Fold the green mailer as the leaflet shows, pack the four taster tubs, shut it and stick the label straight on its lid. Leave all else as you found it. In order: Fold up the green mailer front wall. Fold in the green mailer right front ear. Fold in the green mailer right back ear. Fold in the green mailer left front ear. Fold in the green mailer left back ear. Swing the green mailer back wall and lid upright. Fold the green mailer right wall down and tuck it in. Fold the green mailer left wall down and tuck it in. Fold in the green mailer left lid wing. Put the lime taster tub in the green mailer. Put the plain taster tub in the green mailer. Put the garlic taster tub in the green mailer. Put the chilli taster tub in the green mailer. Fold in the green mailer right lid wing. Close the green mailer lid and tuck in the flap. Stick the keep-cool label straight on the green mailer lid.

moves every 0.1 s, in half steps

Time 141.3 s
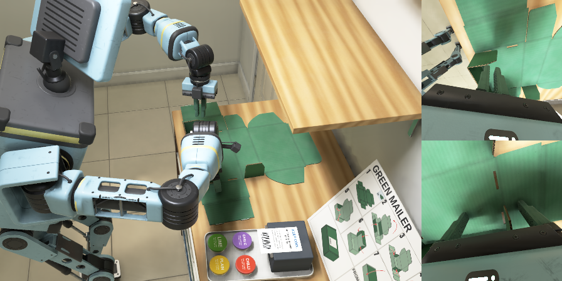C546 R505790490514599503521500402110e482722414 L492767539500597477597494477011e438712605

L549502550525558494500
L550508551526558496500
L552516553524558498500
L553526555521558501500
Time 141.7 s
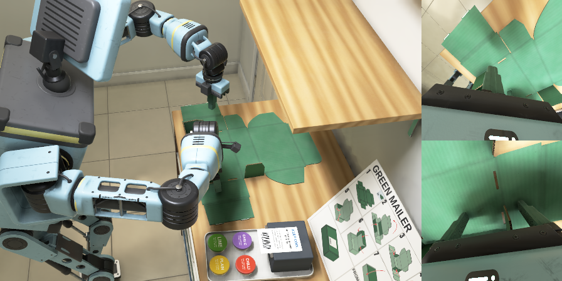C546 R505790490514599503521500402110e482722414 L502768550499600496577499436000e443711598

L554540559517560504500
L554546561516560506500
L552550559516560508500
L548554552516558508500
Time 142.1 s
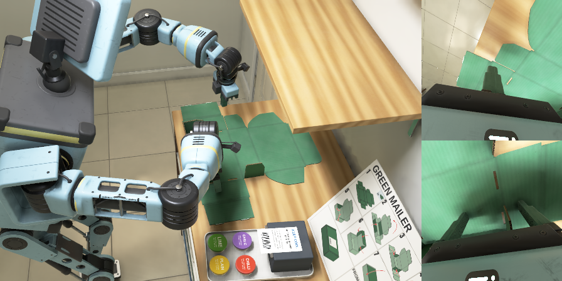C546 R505790490514599503521500402110e482722414 L514778564496599512536512408000e448716592

L534558531512536505500
L519558510504512501500
L510544500
L506526499
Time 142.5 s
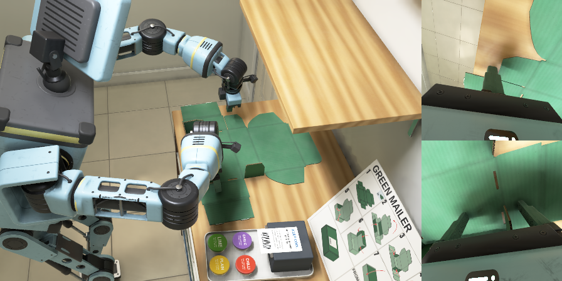C546 R505790490514599503521500402110e482722414 L518789568496599517521517404000e451722587

L504518499
L502516501
hold
hold
L504512499
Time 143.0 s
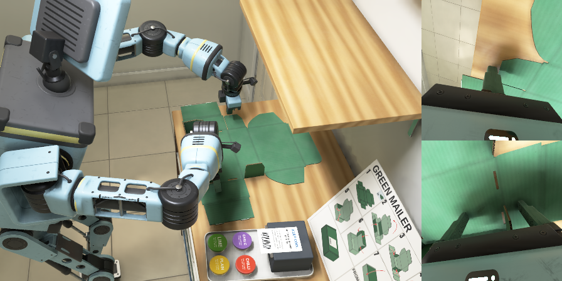C546 R505790490514599503521500402110e482722414 L519791568497599517521517404000e451723587

L504516499
L504518499
hold
hold
L503512497
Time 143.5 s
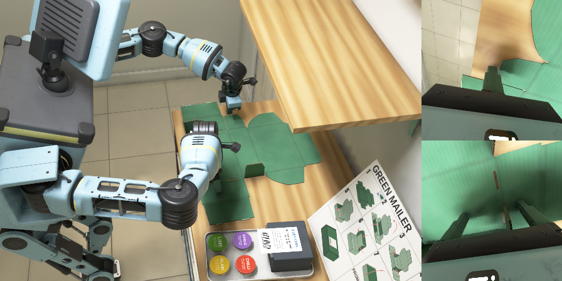C546 R505790490515599503521500402110e482722414 L519791568497598517521517404000e451723586

L505506495
L505506488
L506506484
L506506482
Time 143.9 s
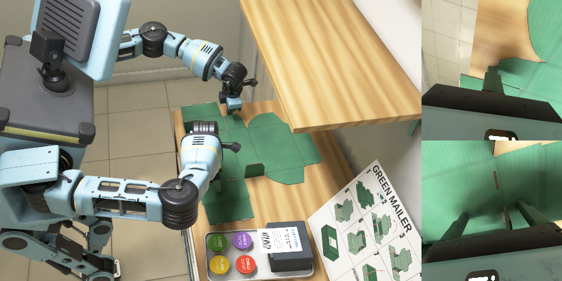C546 R505790490514599503521500402110e482722414 L519791566497598518521518404000e452723586

L506504484
L506492484498502500500
L506476484
L508468482
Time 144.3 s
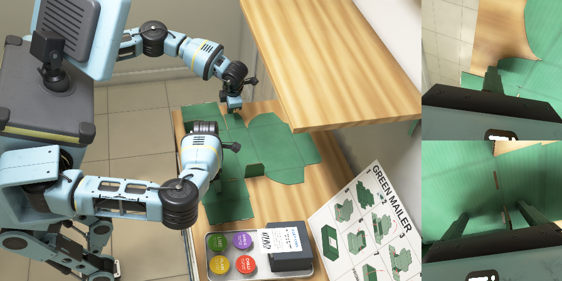C546 R505790490514599503521500402110e482722414 L519787566496598518521519404000e452722585

L507470480
L508476475
L507480478496500499500
L504486491487500497500
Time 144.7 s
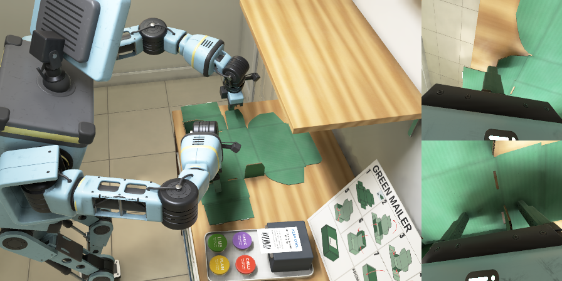C546 R505790490514599503521500402110e482722414 L520782563497598518521518404000e453718584

L501498506478502495500
L500516516469502493500e468512555
L499530523462500489500e463522565
L501542520455500484500e453538569
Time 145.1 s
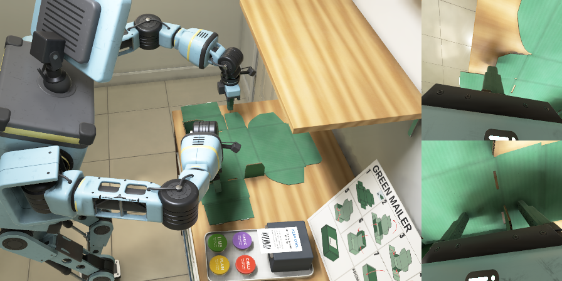C546 R505790490514599503521500402110e482722414 L519784566503600497520496402000e447721594

L503546514452502483500
L506528500461502485500
L509506487468502489500
L512492481472502488500
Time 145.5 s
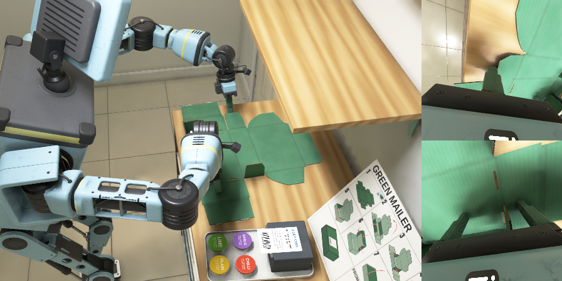C546 R505790490514599503521500402110e482722414 L520789566514593465517463409000e439729604

L512490481474502488500
L514480464476504487500
L514476447480504486500
L515470436485504491500
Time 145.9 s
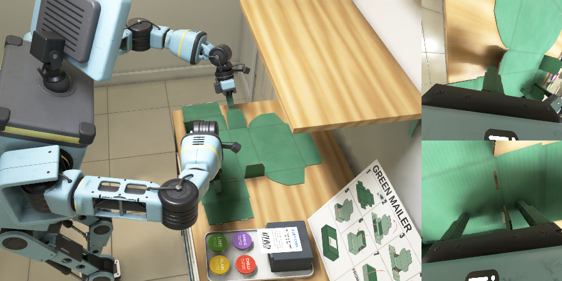C546 R505790490514599503520500402110e482722414 L522783558522584451510448415000e436732607

L516466447
L516472447498500499500
L515482445
L515498443504500501500
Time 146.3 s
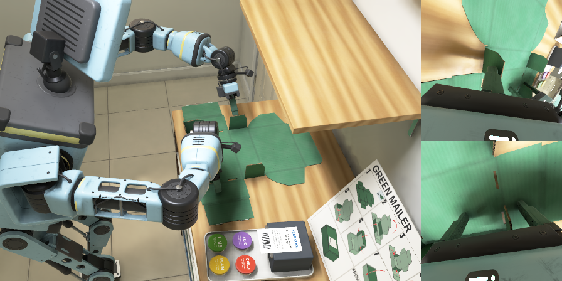C546 R505790490514599503520500402110e482722414 L524778548523583449510446416000e440730603

L515512445511498503500e530484464
L515528451517496504500
L514536457524496504500
L511542468526496506500
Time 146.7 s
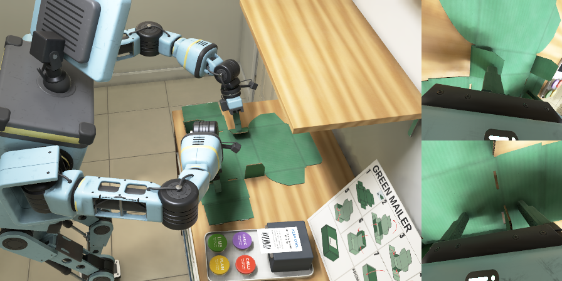C546 R505790490514599503520500402110e482722414 L526783537522589461513458410000e447727593

L507540480527496508500
L506536492524498506500
L505528497517498504500
L504520499511498501500
